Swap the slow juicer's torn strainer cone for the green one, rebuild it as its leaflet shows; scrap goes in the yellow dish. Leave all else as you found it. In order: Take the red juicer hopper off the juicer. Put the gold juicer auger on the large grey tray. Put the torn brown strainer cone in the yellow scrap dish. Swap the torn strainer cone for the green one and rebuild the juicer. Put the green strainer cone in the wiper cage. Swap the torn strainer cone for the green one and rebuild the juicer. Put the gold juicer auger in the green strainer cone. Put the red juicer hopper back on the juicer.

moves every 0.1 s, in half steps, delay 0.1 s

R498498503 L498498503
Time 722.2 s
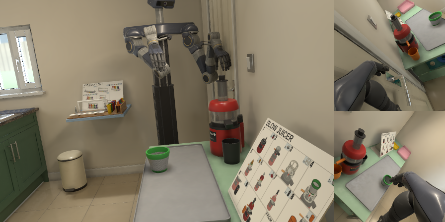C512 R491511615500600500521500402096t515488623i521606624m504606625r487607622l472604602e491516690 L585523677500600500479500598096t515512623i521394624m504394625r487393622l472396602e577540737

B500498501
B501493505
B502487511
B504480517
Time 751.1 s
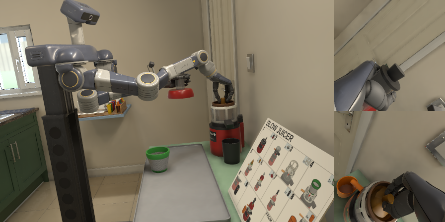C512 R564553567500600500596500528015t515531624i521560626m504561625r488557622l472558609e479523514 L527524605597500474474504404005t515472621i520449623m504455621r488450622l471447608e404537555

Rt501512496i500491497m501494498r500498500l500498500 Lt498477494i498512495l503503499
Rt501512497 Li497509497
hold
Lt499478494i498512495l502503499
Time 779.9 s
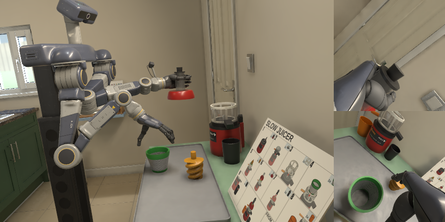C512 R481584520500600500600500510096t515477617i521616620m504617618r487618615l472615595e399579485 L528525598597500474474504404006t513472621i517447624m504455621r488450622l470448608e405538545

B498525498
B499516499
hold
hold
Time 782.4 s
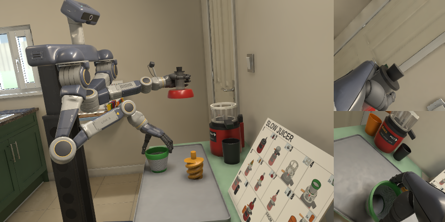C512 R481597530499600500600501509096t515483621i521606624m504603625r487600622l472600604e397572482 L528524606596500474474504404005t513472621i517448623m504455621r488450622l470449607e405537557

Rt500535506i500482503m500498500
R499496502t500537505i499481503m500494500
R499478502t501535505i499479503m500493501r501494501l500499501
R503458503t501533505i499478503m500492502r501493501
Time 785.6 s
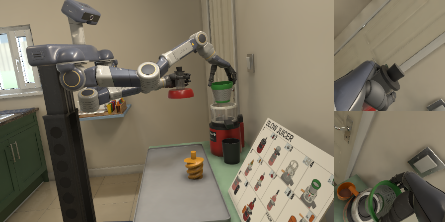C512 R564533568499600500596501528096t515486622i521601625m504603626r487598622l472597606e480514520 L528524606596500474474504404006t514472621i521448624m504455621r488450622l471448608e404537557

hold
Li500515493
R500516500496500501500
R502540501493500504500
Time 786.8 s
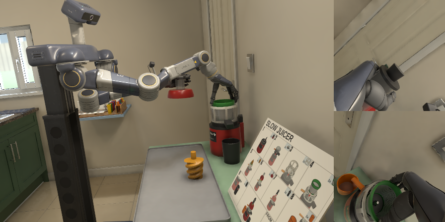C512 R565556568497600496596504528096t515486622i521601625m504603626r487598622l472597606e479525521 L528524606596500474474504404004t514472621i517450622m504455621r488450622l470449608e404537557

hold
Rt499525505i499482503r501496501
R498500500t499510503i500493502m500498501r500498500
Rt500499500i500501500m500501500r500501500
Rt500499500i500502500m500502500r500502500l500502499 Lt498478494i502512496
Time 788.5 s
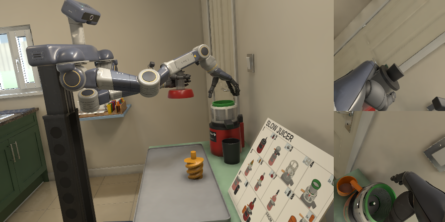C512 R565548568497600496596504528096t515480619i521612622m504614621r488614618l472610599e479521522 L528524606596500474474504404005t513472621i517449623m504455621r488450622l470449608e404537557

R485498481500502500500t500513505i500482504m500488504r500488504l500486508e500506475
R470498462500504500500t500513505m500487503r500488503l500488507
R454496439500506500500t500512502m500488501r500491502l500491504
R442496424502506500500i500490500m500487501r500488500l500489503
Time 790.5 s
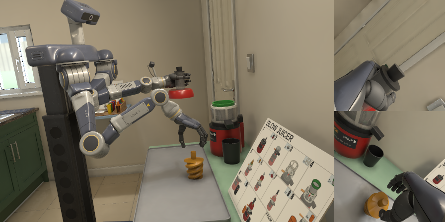C512 R518585504500600500600500503056t515511624i521582625m504582625r488583621l472585609e427570484 L528524606596500474474504404007t513473621i522446625m504455621r488450622l471448608e404538557

R499500502 Li498515493
hold
R498502500t500504500i500496500m500496500r499496500l500496500
R499516496t500512500i500488500m500488500r499488500l500488500
R500532492i500488500r500488500l500488500
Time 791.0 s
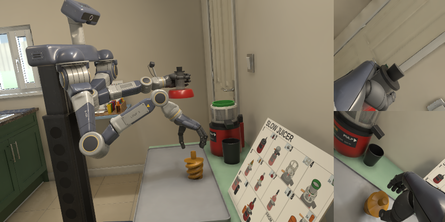C512 R518586504500600500600500504054t515512625i521582625m504581625r488582622l472583609e426570484 L528524606596500474474504404005t513472621i520450623m504455621r488450622l471448608e404537557

R499538494t500511500i500488500m500488500r500488500l500489500
R498536500t500510500i500488500m500489500r500488500l500488500
R499520502t500510500i500489500m500489500r500489500l500492500
Rt500504500i500494500m500495500r500495500l500494500 Lt499478494i500511497l504504499
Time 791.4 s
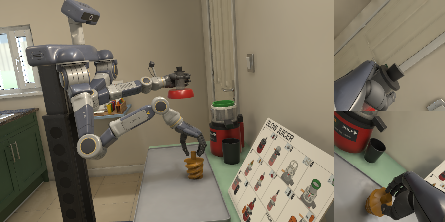C512 R519594503500600500600500503024t515526625i521566626m504565625r487566622l472567609e422573487 L528524606596500474474504404005t513472621i520450623m504455621r488450622l471448608e404537557

Rt500500499i500499500m500499500r500496500l500497500
Rt501508497i500496498m500499499r500496500l500495500
Rt501516495i500492497m500497498
Rt502521493i500489496m500495498
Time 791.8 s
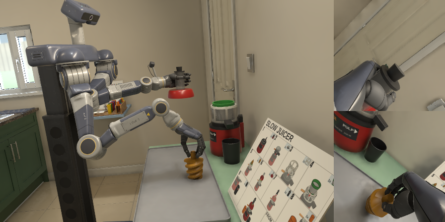C512 R519594503500600500600500503017t515530624i521561626m504561625r487558622l472560609e422573487 L528524606596500474474504404007t513472621i523446625m504455621r488450622l471447608e404537557

hold
Ri499488496m501494498r500499500 Lt500478494i497515493l504504498
hold
Rm500493497
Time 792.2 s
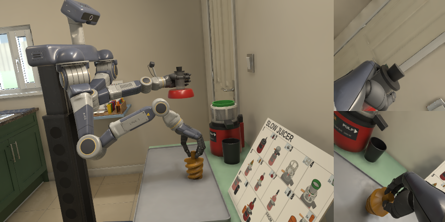C512 R519594503500600500600500503014t515532624i522561625m504562625r487556622l472558609e422573487 L528524606596500474474504404006t514472621i522447625m504455621r488450622l472447608e404537557

R499494502
R499476502 Ll503502499
R499450504e523480476
R505426513
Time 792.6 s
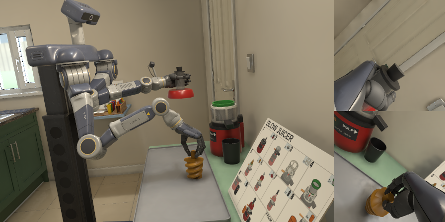C512 R519593503500600500600500503014t516532624i521561625m503561625r487556622l472558609e423573486 L528524606596500474474504404004t514471621i519449623m504455621r488450622l472448607e404538557

R514410523
R524404537500496500500 Ll502501500
R530408548500494500500
R533410552500496500500
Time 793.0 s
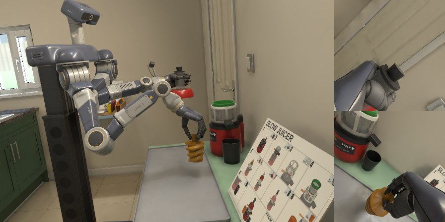C512 R522575507500600500600500505014t516532624i521561625m503561625r487556622l472558609e435564480 L528524606596500474474504404004t514471621i519449623m504455621r488450622l472448607e404538557

R534410554500496500500e582432498
R534410555500494500500e580428505
R536410555500494500500e576430516
R536412555500494500500e569430522
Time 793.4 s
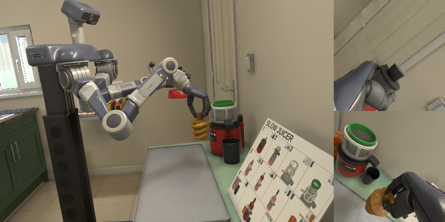C512 R530556519500600500600500509014t516532624i521561625m503561625r487556622l472558609e453550480 L528524606596500474474504404004t514471621i519449623m504455621r488450622l472447608e404537557

R534412555500494498500
R537412557500496498500t501517494m501493497
R539418560500496500500
R544434570500494498500
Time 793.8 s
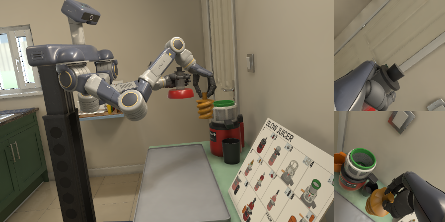C512 R539537531500600500599501513014t515532624i521561625m503561625r487556622l472558609e467534487 L528524606596500474474504404004t514471621i519449623m504455621r488450622l472447608e404537557

R550452578500494498500
R556472585500496498500 Lt501479494i500512496l501502499
R559490589500496498500
R558502587500496498500
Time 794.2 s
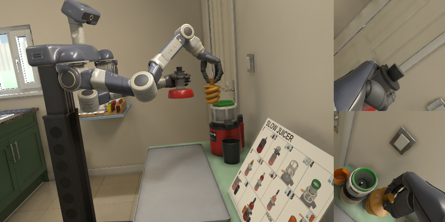C512 R550526547499600500599501517014t515532624i521561625m504561625r487556622l472558609e477520501 L528524606596500474474504404005t514471621i519449623m504455621r488450622l472447607e404537557

R555504581501496498500 Lt501479495i501515494
R542504564501496498500
R527502545
R513500521
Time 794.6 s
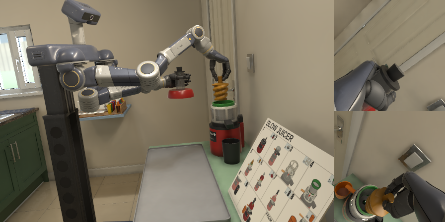C512 R562527565499600500598501520014t515532624i521561625m504561625r487556622l472558609e480512519 L528525606596500474474504404005t514472621i520448624m504455621r488450622l471447607e404537557

Li500513495
hold
hold
hold
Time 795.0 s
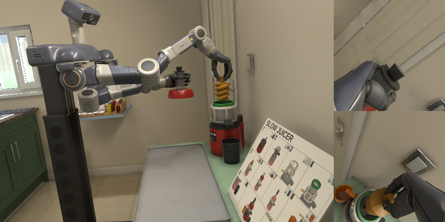C512 R564527567500600500598500520014t515532624i521561625m504561625r487556622l472558609e480510522 L528524606596500474474504404006t514472621i522448624m504455621r488450622l472447607e404537557

hold
R496520501500496500500e500508492
R498546500500492500500
R500566498500490500500
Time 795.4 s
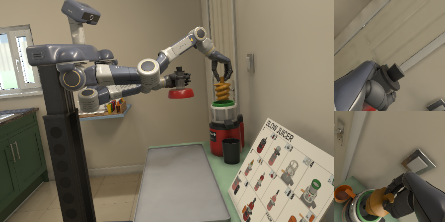C512 R564529567500600500598500521014t515532624i521561625m504561625r487556622l472558609e480511521 L528524606596500474474504404006t514472621i522448624m504455621r488450622l472447607e404537557

R500574498500490500500
R498560500
R497538503
R496524501 Lt502478494l502503500
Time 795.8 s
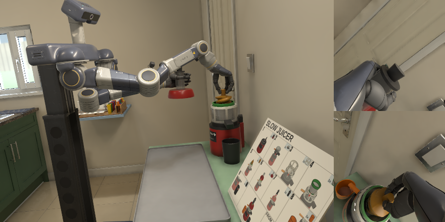C512 R565544567499600500596501527014t515532624i521561625m504561625r487556622l472558609e479521518 L528525606596500474474504404006t514472621i522448624m504455621r488450622l472447607e404537557

R496518499
R496510499
Rt501517495i499487496m501492497
hold
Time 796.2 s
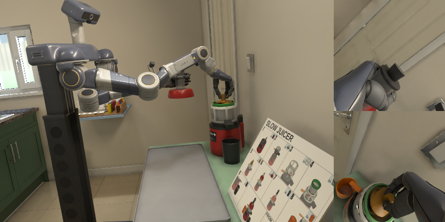C512 R565549567500600500596500527014t515532624i521561625m504561625r487556622l472558609e479524518 L528524606596500474474504404005t516472621i523448624m504455621r488450622l473446608e404537557

hold
hold
hold
R496506501
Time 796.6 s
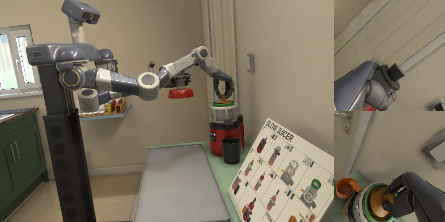C512 R565549567500600500596500527014t515531624i521560626m504561625r487556622l472558609e479524518 L528524606596500474474504404005t516472621i523448624m504455621r488450622l473446608e404537557

R496516501
R496520501
R496518501
R496510499
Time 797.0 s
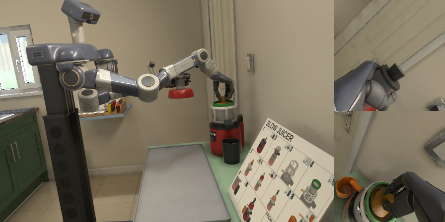C512 R565552567500600500596500527014t515531624i521560626m504561625r487556622l472558609e478526518 L528524606596500474474504404005t516472621i523448624m504455621r488450622l473446608e404537557

Ll503504498
hold
hold
Rt501510497i499494498m500497498 Ll502501499
R496498501t500501500i500500501m500499500
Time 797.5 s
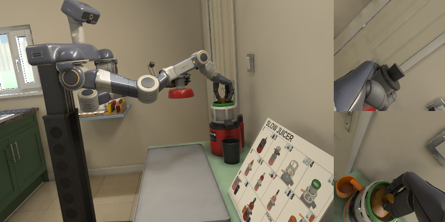C512 R564554567500600500596500527014t515531624i521560626m504561625r487556622l472558609e478526517 L528524606596500474474504404005t516472621i523448624m504455621r488450622l474447607e404537557

Rt500498500i500501500m500501500r500502500l500502500
Rt500497500i500502500m500503500r500503500l500503500 Ll501500500
Rt500497500i500503499m500504500r500505500l500505500
R498496500t500493500i500509499m500508500r500512500l501509500
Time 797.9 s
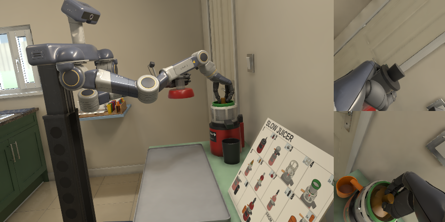C512 R564554567500600500596500527018t515529624i521562626m504563625r487557622l472560609e478526517 L528524606596500474474504404005t516471621i523448624m504455621r488450622l475446607e404537557

R498478500t500488500i500515500m500513500r500517500l500514501
R496458499t500490500i500512500l500512500 Lt503479495
R489446488r500509500l500510499
R481444474e504480472 Ll500501500
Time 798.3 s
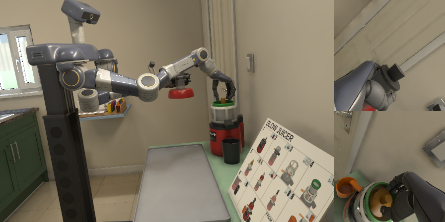C512 R564549567500600500596500527042t515518624i521575626m504575625r487574622l472574610e478524518 L528524606596500474474504404005t515471621i523448624m504455621r488450622l475445607e404537557

R467458450500502500500
R456480428500504500500 L501498498
R451490417500504500500 L515496484500498500500
R449494416500504500500 L532494470500496500500
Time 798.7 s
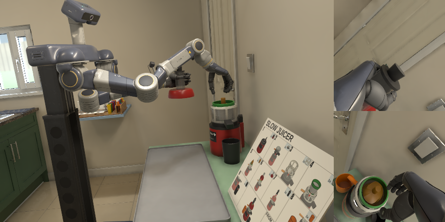C512 R558541557500600500597500526046t515516624i521577625m504577625r487578622l472579609e477525507 L528524606596500474474504404005t516471621i523448624m504455621r488450622l474445607e405537557

R447494416500506502500 L553492456502494500500
R447494416499506502500e468524438 L569490444502492500500
R449494418499504502500t500501500e466520438 L577486436500490500500
R449494418500504502500 L577486434500490500500
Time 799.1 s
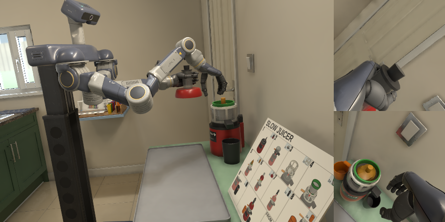C512 R547539538500600500598500522046t515516624i521577625m504577625r487578622l472579609e471532492 L540523596598499478478505403005t516471621i523448624m504455621r488450622l474445607e413527552

R447494416500504500500 L577486436502490500500
R447494418500504500500 L577486436502490500500
R447492418499504502500 L577488436502492500500
R447494418499506502500 L577488438500492500500
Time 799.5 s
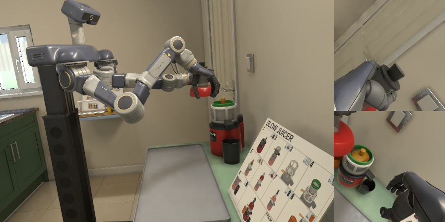C512 R536538519501600500598499519045t515517624i521577625m504577625r487578622l472579609e462538481 L558520582599499486486506401005t516471621i523448624m504455621r488450622l474445607e428513551

R450494422e455512458 L572494441500492500500
R453494427500504502500 L561504448500494500500
R461494444 L537530466500498500500
R473496463500502500500 L517550484500500500500
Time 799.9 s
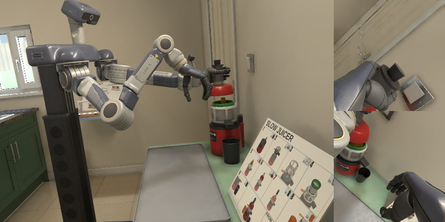C512 R525537501500600500599500515045t515517624i521577625m504577625r487578622l472579609e452541472 L574520569600499493493507400005t516471621i523448624m504455621r488450622l474445607e447510557

R486496483 L505554497i497514494
L499542502
L497524503
hold
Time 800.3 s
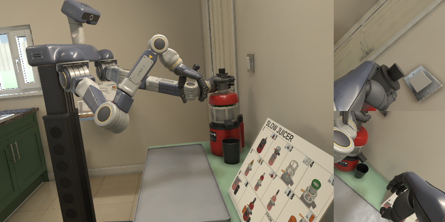C512 R522537496500600500599500514045t515517624i521577625m504577625r487578622l472579609e449542470 L576531567600499493494507400005t516471621i521448624m504455621r488450622l474445607e452518560

hold
hold
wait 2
R497496505
hold
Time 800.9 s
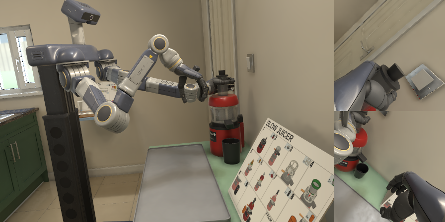C512 R522537496500600500599500514045t515517624i521577625m504577625r487578622l472579609e449542470 L576532566600499493493507400004t516471621i521448623m504455621r488450622l474445607e452518560

hold
R499498502
hold
L497500503
L495506503500500498500
L492514502e509508504
L495516503500500498500
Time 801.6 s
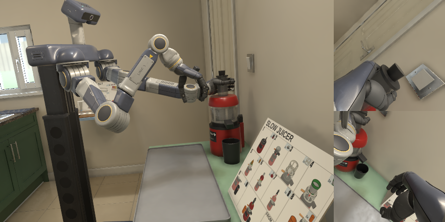C512 R522537496500600500599500514045t515517624i521577625m504577625r487578622l472579609e449542470 L576533566600498493493507400004t516471621i521448623m504455621r488450622l474445607e452519560

L495514503
L497514503
L497512503
L499506502500506500500
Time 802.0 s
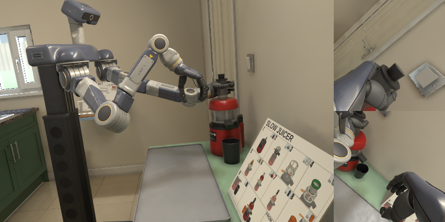C512 R522537496500600500599500514045t515517624i521577625m504577625r487578622l472579609e449542470 L576536566600497493493507400004t516471621i521448623m504455621r488450622l474445607e452521561

L498502499500516500500
L495502497500524500500
L497502495500532500500
L495502495500536500500t500479494i499513495l500501500
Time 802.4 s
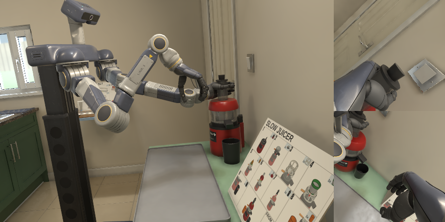C512 R522537496500600500599500514045t515517624i521577625m504577625r487578622l472579609e449542470 L576537565598497482483507402005t517471621i521448624m504455621r488450622l474445607e448523559

L495502495500536500500
L495502495500536500500
L493500496498536500500
L493500498498536499500
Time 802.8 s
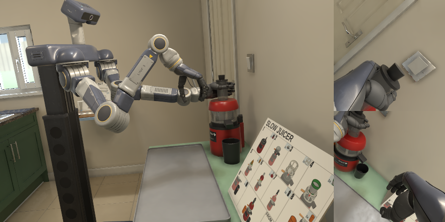C512 R522537496500600500599500514045t515517624i521577625m504577625r487578622l472579609e449542470 L575537562590498457457507410004t516470621i521448624m504455621r488450622l473445607e442533559

L494498499500534498500
L494498499500528500500
L494498499500522500500
L494496501500520498500
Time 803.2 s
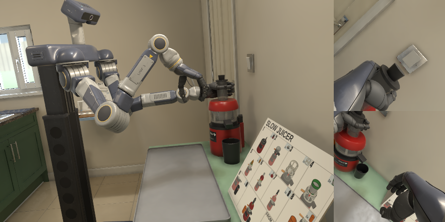C512 R522537496500600500599500514045t515517624i521577625m504577625r487578622l472579609e449542470 L574537560577498436437507423004t516470621i521448624m504455621r488450622l473445607e441553570

L494498499498520499500
L494496499498518499500
L494498499500518500500e525542578
L494496499500520500500
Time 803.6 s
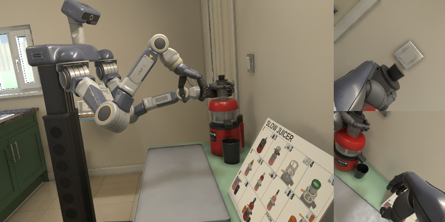C512 R522537496500600500599500514045t515517624i521577625m504577625r487578622l472579609e449542470 L573537559568497426427506432004t516470621i521448624m504455621r488450622l473445607e444564584

L492498500500520500500
L492498500500518500500
L492498500500518500500
L494498499500520498500
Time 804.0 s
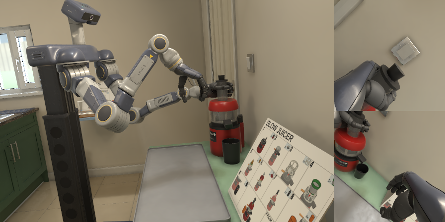C512 R522537496500600500599500514045t515517624i521577625m504577625r487578622l472579609e449542470 L572537557557497418418506443004t516470621i521448624m504455621r488450622l473445608e450570600

L494498499500520500500
L492498500500518500500
L492498500500518500500
L491496498500518500500
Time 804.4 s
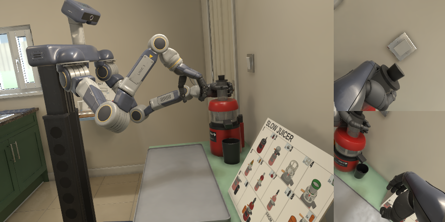C512 R522537496500600500599500514045t515517624i521577625m504577625r487578622l472579609e449542470 L571537556544497410411507455004t516470621i521448624m504455621r488450622l473445608e455570614

L492498500500518500500e531482567
L494498499500516500500e528478563
L494500501500512500500
L494500501500512500500
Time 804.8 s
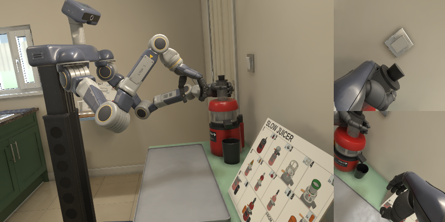C512 R522537496500600500599500514045t515517624i521577625m504577625r487578622l472579609e449542470 L569538556532497405406506468004t516470621i521448624m504455621r488450622l473445608e461567628

L494500501500512500500e518480533
L494500501500512500500
L494500501500514500500e511490510
L492502502498522500500
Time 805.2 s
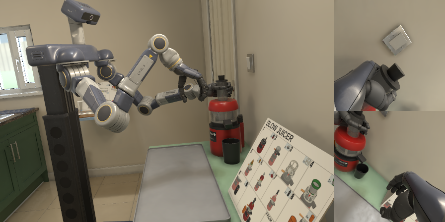C512 R522537496500600500599500514045t515517624i521577625m504577625r487578622l472579609e449542470 L568538555524498403403507476004t516470621i521448624m504455621r488450622l473445608e465564634

L490500500498530500500t500480495l500502499
L488500501498536500500
L488500501498538500500
L488500501498536500500
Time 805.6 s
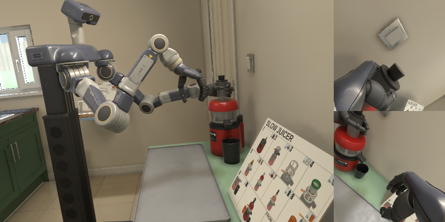C512 R522537496500600500599500514045t515517624i521577625m504577625r487578622l472579609e449542470 L566538555504498400400506496005t516471621i521448624m504455621r488450622l473445607e468561633

L488500503498534500500
L490500502498528500500
L493500504498520500500
L493500504498514500500
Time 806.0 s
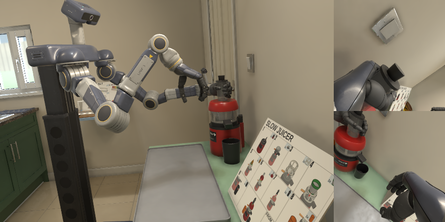C512 R522537496500600500599500514045t515517624i521577625m504577625r487578622l472579609e449542470 L563538555482497402402506518005t515471622i521448624m504455621r488450622l473446607e473555631

hold
hold
hold
Lt499482496i500510497l499502500
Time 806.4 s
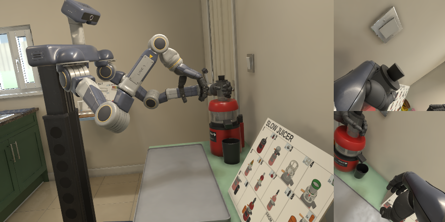C512 R522537496500600500599500514045t515517624i521577625m504577625r487578622l472579609e449542470 L563538555479497402402506520005t515471622i521447624m504455621r488450622l473446607e474555631

L495500503t499491499i501500500m500495501r500499500
Lt501512505i501470503m499472506r499491502l498498501
Lt502542499i504441493m499442501r497457502l496479503
L497500503500508500500t502556486i503434483m500429488r497437493l494454495
Lt503545482i498458483m501445482r499438483l498442481
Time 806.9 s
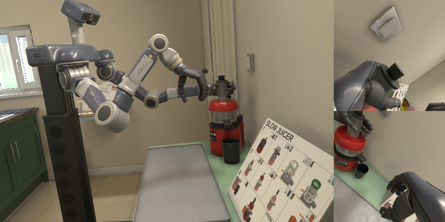C512 R522537496500600500599500514045t515517624i521577625m504577625r487578622l472579609e449542470 L563538555477497403403507522080t517501625i524402624m503411626r485422625l468431610e474554631

Lt497523486r503464483l502458479
Lt498508493i497493494m500491494l501478482
Lt498503497m500498498r502492494l502491490
L497496505t499503497l501495494
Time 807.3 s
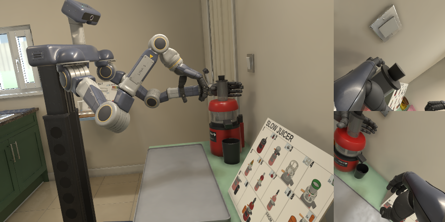C512 R522537496500600500599500514045t515517624i521577625m504577625r487578622l472579609e449542470 L563538555476497403403507524096t516535608i521372608m504370609r487374607l468378588e475553631

L498498519500494500500t499501498
L502498541500488500500e486512526
L499500564500482500500e473524540
L498498583500474500500e461534542
